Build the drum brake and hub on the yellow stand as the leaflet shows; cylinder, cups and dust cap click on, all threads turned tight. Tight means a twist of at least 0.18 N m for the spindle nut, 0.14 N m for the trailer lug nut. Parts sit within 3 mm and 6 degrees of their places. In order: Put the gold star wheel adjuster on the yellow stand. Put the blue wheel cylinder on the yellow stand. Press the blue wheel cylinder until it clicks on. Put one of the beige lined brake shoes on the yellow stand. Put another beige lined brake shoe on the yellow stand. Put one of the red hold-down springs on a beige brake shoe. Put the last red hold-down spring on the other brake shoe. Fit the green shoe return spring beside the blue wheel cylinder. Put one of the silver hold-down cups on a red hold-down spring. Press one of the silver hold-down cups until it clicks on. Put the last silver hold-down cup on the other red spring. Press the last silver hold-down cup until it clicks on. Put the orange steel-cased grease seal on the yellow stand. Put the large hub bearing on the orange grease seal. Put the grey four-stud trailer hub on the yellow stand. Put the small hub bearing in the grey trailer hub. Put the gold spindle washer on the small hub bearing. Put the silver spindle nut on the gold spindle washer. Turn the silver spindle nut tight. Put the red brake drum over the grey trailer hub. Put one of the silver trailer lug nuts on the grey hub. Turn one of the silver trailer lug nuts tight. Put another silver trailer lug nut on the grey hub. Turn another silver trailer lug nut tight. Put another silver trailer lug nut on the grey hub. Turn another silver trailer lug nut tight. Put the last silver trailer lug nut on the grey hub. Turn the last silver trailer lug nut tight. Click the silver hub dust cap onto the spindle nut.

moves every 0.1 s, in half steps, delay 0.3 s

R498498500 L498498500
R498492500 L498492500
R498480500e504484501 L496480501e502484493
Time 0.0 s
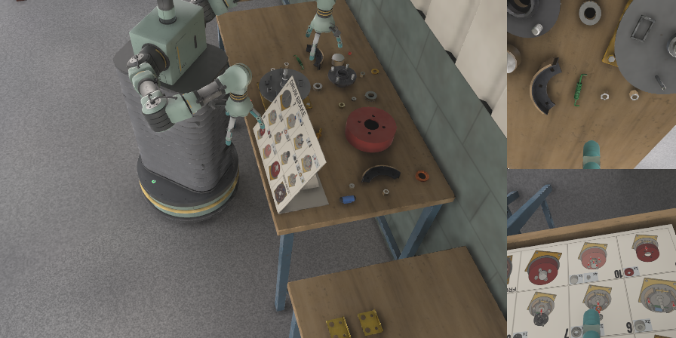C553 R486832549500600500547500589142t500418647i571541647m429541647e422789525 L566824653500600500454500411142t500582647i571459647m429459647e527779711

R499462502e504466501 L497462503e502466493
R499444502e505448503 L497444503e501450494
R497434503e505442505 L499434502e500444490
R499436502e505444503 L498438500e500446490
R498442500e505446503 L498442500e502448491
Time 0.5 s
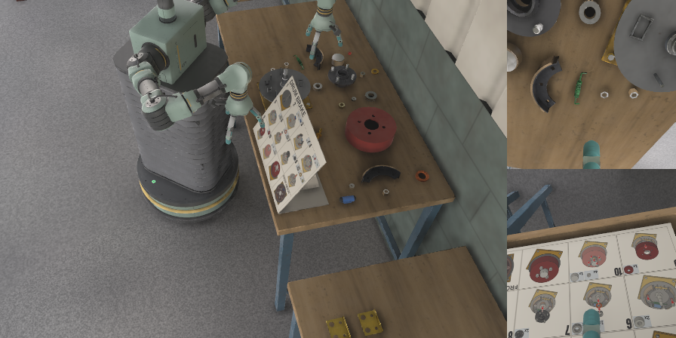C553 R486829549500600500547500589142t500418647i571541647m429541647e422786525 L566821653500600500453500411142t500582647i571459647m429459647e527776711

R498448500e506450501 L498448500e502450493
R498456500e504454499 L498454500e505454495
R499468502e506468499 L499468502e503468497
L497484503
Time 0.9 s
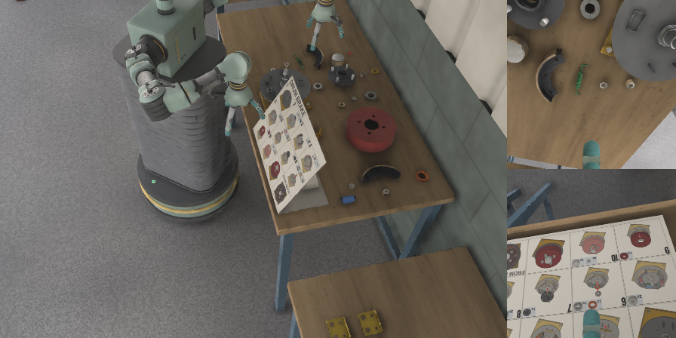C553 R486818549500600500546500589142t500418647i571541647m429541647e422776525 L566811653500600500453500411142t500582647i571459647m429459647e526766711

L497496503
hold
hold
hold
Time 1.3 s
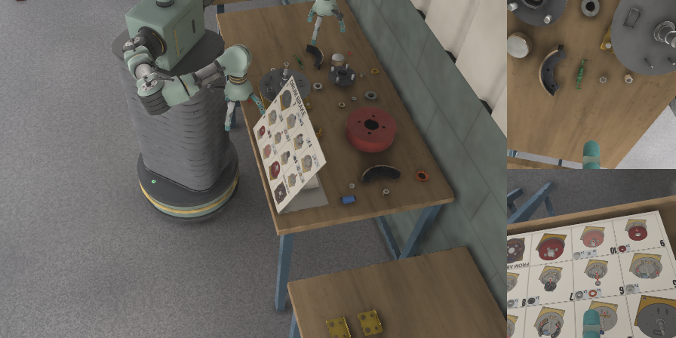C553 R486812549500600500546500589142t500418647i571541647m429541647e422770525 L566805653500600500454500411142t500582647i571459647m429459647e527759711

R473496484500490500500t500505500i496498500m504498500 L502518489500514500500t500495500i495503500m505503500
R448496465500478500500t500512500i490494500m510494500 L504540476500528500500t500488500i489506500m511506500
R423498445500466500500t500511500i490494500m510494500 L508558467500538500500t500488500i490506500m510506500
R410498434500460498500t500509499i491495499m509495499 L509562461500542500500t500491500i491505500m509505500
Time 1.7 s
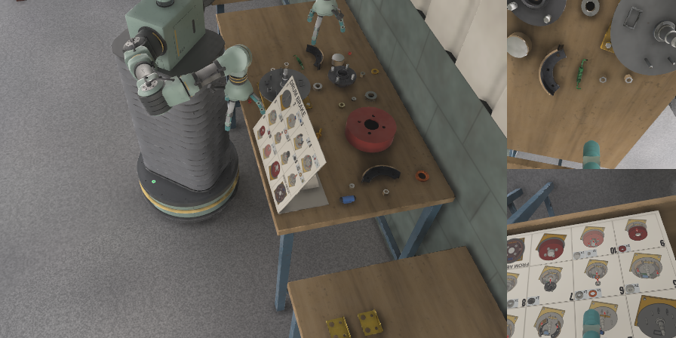C553 R485812549500600500545500589142t500420647i570540647m430540647e421770524 L566805653500600500452500412142t500581647i570460647m430460647e527760711

R400498430500458500500t500506500i491495500m509495500 L509564463500544498500t500494500i490506500m510506500
R398496430500458500500t500505500i490494500m510494500 L509566463500544498500t500495500i490506500m510506500
R401496432500456500500t500506500i490494500m510494500 L510566465500544498500t500495500i491505500m509505500
R401496432498456500500t500507500i490494500m510494500 L512566464500544500500t500493500i490506500m510506500
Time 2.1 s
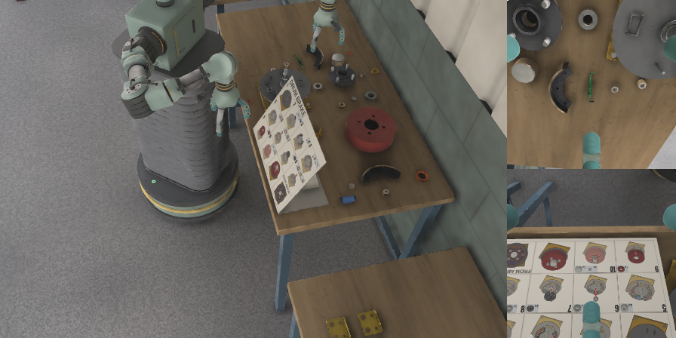C553 R473813540500600500528500596118t500432647i558533647m442533647e410770521 L568815647500600500435500424118t500568647i558467647m442467647e529764707

R403498431498456500500t500508500i490494500m510494500 L512564464500544500500t500492500i490506500m510506500
R403498433498458500500t500508500i490494500m510494500 L512566464500542500500t500492500i490506500m510506500
R415498440500462500500t500508500i490494500m510494500 L510566465498542500500t500491500i490506500m510506500
R431496453500468500500t500508500i489494500m510494500 L510566465498544500500t500491500i489506500m510506500
